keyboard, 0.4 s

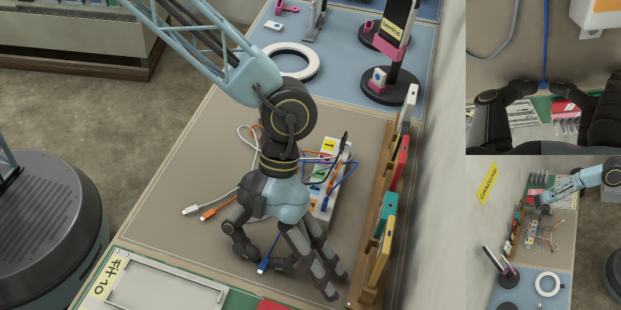R 49 714 412, -10 91 -40, 88 -10 -46, 18, tips 0 -22 158, 30 124 158, 0 20 160, -30 125 157. Camera 721, 0 73 68, 100 1 0

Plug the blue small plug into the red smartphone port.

> x12 thumb 0 4 0 middle 0 -7 0
